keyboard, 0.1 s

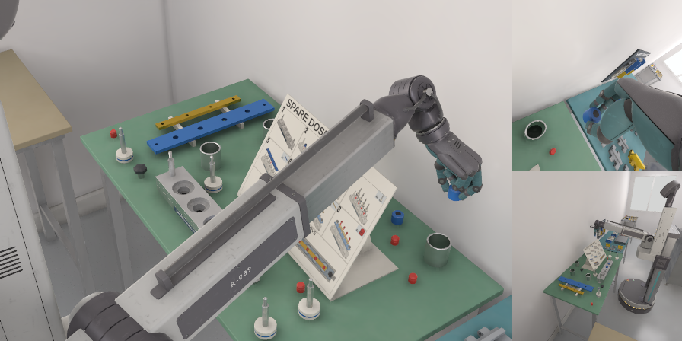R 396 939 1107, 2 100 0, 87 -1 -50, 21, tips 15 28 122, 25 65 123, 6 63 122, -8 29 64, -17 31 56. Base. Camera 1220, -1 63 78, 100 1 0

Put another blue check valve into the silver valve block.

> a21 r2 s3 q3 x15 thumb -1 -2 1
